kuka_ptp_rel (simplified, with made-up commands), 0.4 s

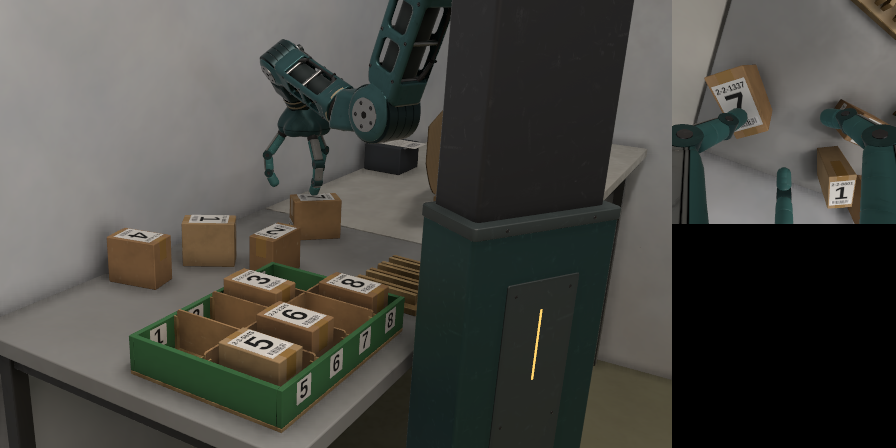R joints -14 12 96 -38 -94 -113, 469 30 934, -1 1 -100, -49 87 1, 90, tips 0 -53 153, 46 26 152, -46 27 152. Torso joints 811. Base. Camera -821 644 1333, 83 -45 -32, -46 -89 4

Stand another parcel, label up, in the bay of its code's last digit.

PTP_REL {A1 6.58, A2 8.13, A3 -15.59, A4 -0.70, A5 3.46, A6 8.06}
